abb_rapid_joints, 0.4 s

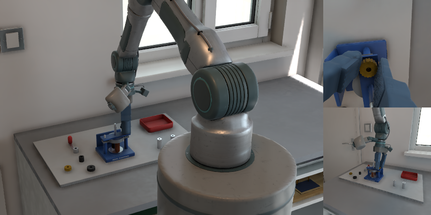R joints 1 59 90 4 39 -73, 599 4 107, -13 5 -99, -92 35 14, 22. Torso joints 370. Base. Camera -915 680 977, 80 -43 -43, -47 -88 1
MoveAbsJ [0.8,58.6,89.8,4.3,38.8,-73.4], vmax, fine, tool0;
g_MoveTo 22.5;
Set_torso [370.3];
Set_base [0.0,0.0,0.0];

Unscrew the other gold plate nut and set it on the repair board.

MoveAbsJ [-1.3,58.5,90.2,-7.3,37.9,-117.1], vmax, fine, tool0;
g_MoveTo 13.2;
Set_base [0.2,0.1,0.0];
